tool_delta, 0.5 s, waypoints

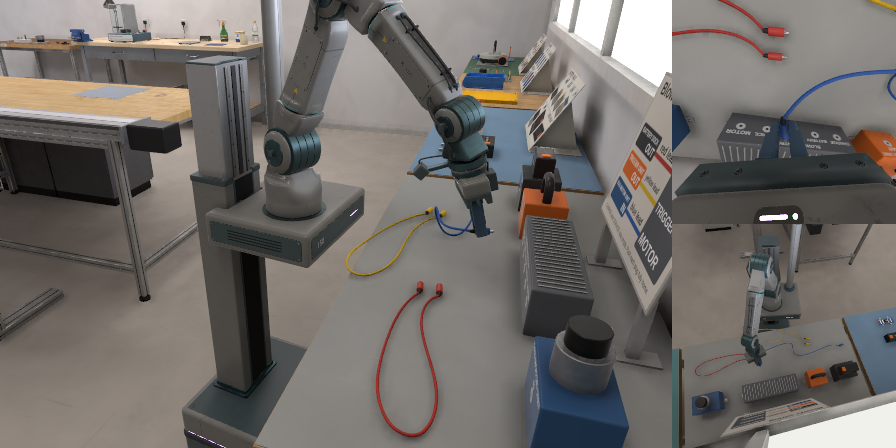R 284 420 865, 29 96 -1, 3 0 100, 13. Base. Camera 566, 0 43 90, 100 0 0

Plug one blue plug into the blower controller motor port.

R518412574508500526487 B500500500
